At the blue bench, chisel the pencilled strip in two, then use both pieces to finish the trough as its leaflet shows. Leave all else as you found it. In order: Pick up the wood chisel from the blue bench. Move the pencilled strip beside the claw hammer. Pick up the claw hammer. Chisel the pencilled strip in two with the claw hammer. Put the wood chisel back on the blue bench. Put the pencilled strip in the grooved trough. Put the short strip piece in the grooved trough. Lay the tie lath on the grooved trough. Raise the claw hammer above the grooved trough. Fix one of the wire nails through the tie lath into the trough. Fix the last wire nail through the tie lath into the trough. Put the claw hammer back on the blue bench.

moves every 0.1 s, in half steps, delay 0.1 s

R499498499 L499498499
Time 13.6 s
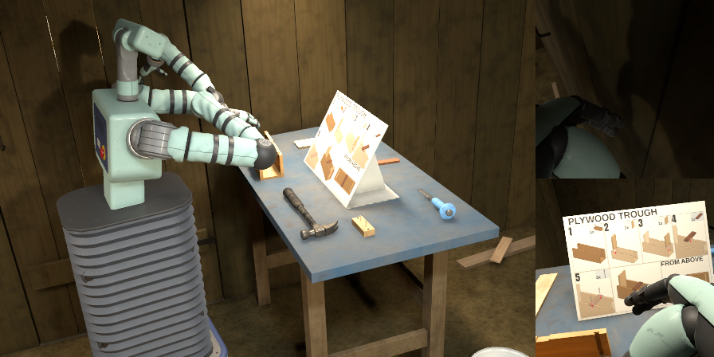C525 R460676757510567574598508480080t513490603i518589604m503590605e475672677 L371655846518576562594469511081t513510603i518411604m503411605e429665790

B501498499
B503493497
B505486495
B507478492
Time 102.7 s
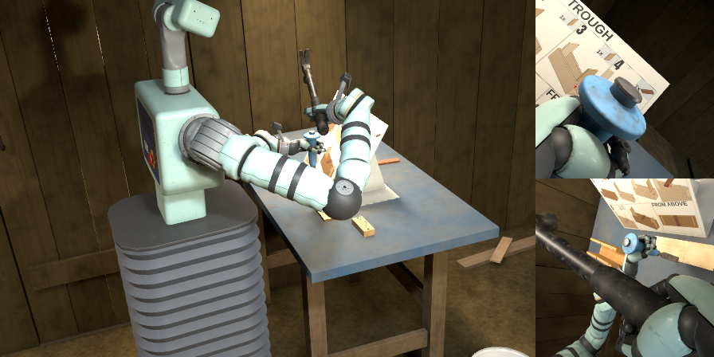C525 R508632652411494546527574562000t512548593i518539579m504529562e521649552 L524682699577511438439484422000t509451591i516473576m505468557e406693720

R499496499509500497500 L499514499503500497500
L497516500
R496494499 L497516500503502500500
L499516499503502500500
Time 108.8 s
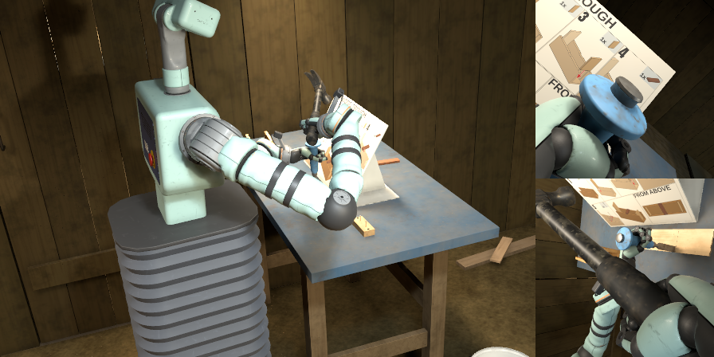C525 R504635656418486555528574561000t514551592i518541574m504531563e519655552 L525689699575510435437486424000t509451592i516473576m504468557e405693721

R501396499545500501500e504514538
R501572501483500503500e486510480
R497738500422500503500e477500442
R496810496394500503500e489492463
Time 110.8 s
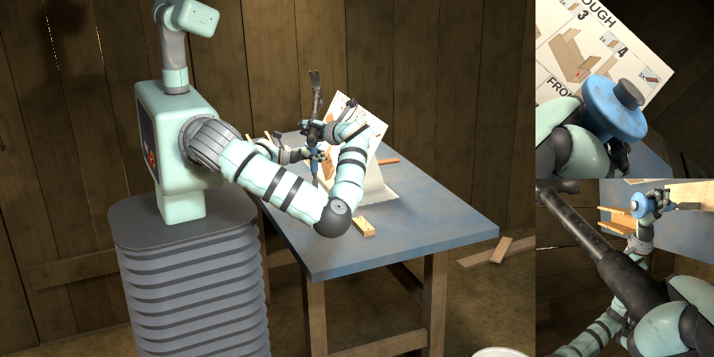C525 R503640654417461539492578562000t514553591i518540571m505531563e516663556 L525689699575509434435485425000t509451592i516473576m504468557e405693722

R499492501510490513500
hold
R496494501
hold
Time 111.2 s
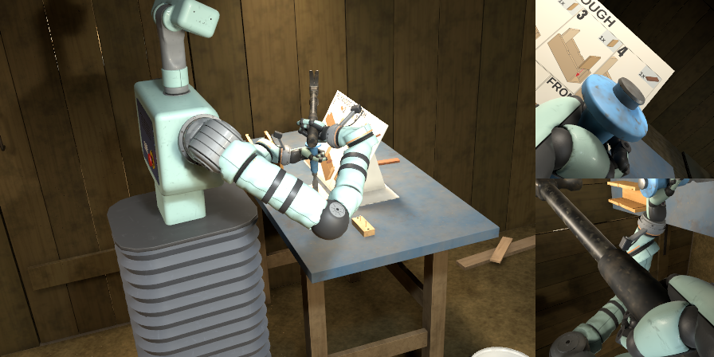C525 R504639654420450532478574563000t514553591i518540571m505531563e515666559 L525689699574510434435485425000t509451592i516473576m504468557e405692722

hold
hold
R497420500535498493500
R497344500564496491500
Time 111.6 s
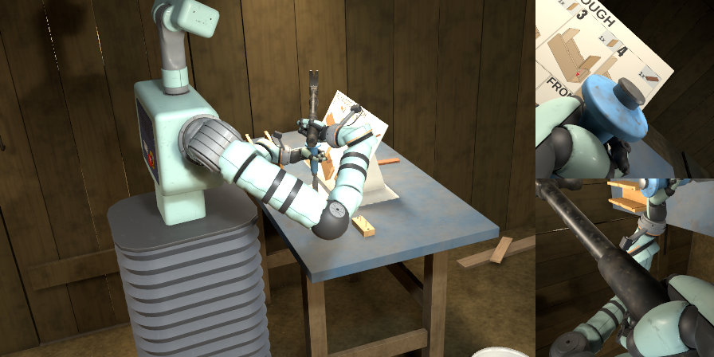C525 R503639654420450532478574563000t514553591i518540571m505531563e515666559 L525689699574510434435485425000t509451592i516473576m504468557e405692722

R497318500577496490500
R496356499564494494500 L496506501
R497536497499496499500m500501493
R499730496428500503500
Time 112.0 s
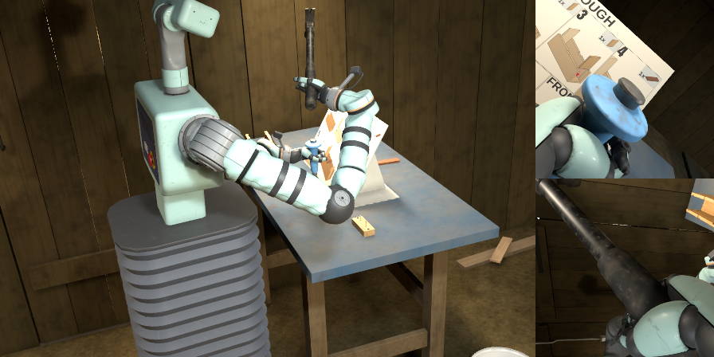C525 R503606653416446506479542588000t514553591i518540571m505531564e520662573 L525689699574510434435485425000t509451592i516473576m504468557e405692722

R500816489394502505500i499495494
R499784487402500503500t502519485i499495493
R497554494482500495500
R496314507565500490500
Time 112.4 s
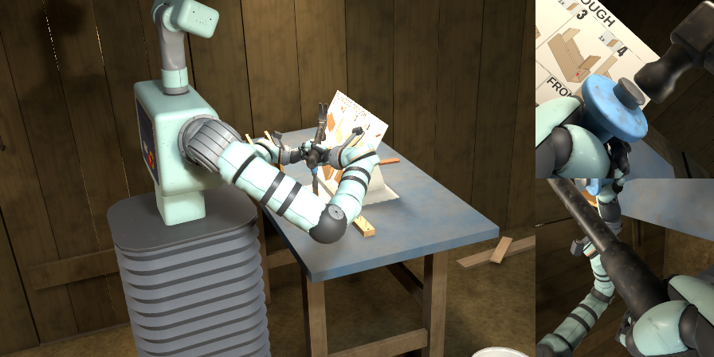C525 R504663652419456538474586545000t514554591i518540570m505531564e513667557 L525689699574510434435486425000t509451592i516473576m504468557e405693722

R494228511595500489500t502518485i499494494
R493244507595500492500
R496310501572498497500i499495494m501501493
R500398500544500499500t501518485
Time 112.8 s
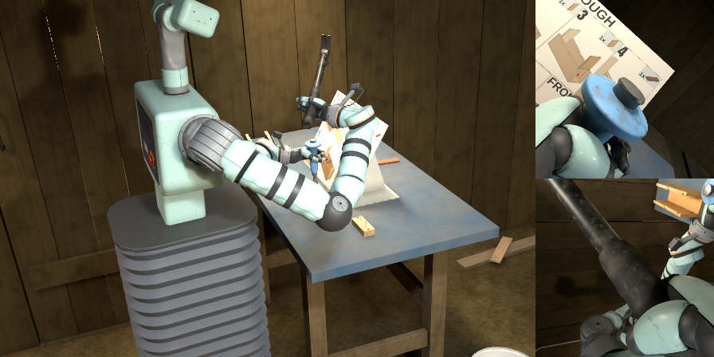C525 R503616653416447512478553582000t515554591i518540568m505531564e518664568 L524689699574510434435485425000t509451592i516473576m504468557e405692722

R501578499482502501500
R500746494419502503500
R499818490391502505500
R497784489401500501500t501518484
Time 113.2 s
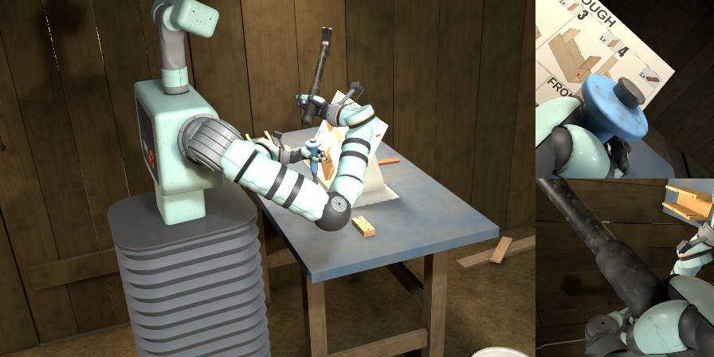C525 R503630653417448519478563575000t514555591i518541568m506532564e516666564 L525689699574510434435485425000t509451592i516473576m504468557e405692722

R494550497483498494500
R494308508568500490500
R493222510599500487500e520492564
R493242504598500489500m501501492e525488592
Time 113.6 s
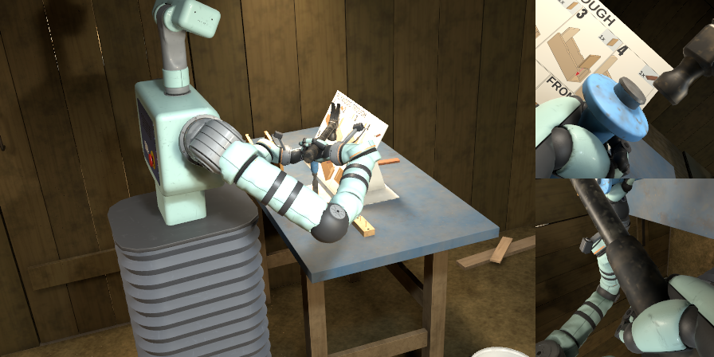C525 R504645653419450530475576560000t515555591i518541568m507531565e515666559 L525690699574510434436485425000t509451592i516473576m504468557e405693722

R497310503575500494500e521486585
R501398501542500498500e511492554
R503578497480502503500e484520466
R500744494421502504500e465532398
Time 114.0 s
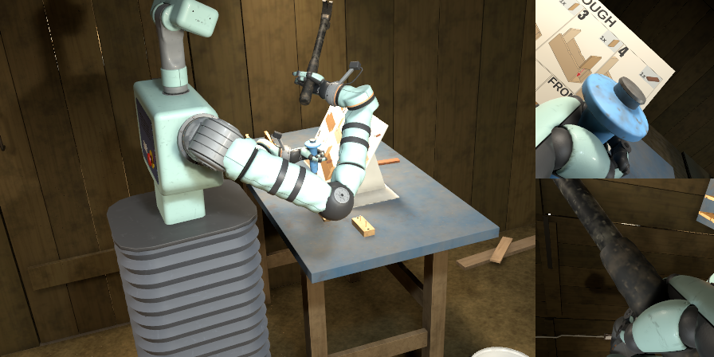C525 R503604653415447503479540589000t514555590i518541568m507531565e520662575 L524690699574509434435485425000t509450592i516473576m504468557e405692722

R497816489392500504500e467518406
R497784489401498501500e485502450
R496552499483498494500t500519484e500494492
R496328507561500488500e510494521 Lt508479484m501498496
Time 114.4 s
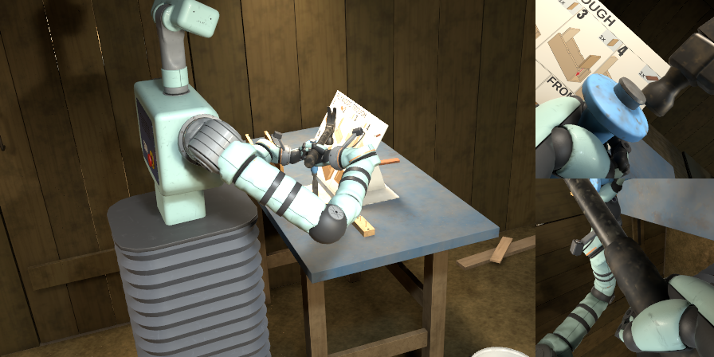C525 R504663652419455538473586544000t515555590i518541568m508531565e513667557 L525690699574510434435485425000t509451592i516473576m504468557e405692722

R493330504562500487500e510496524 Lm501498494
R493434498531500492500m501501493e504502513 Lm502498492
Re499506504 Lt508481485
R501498499
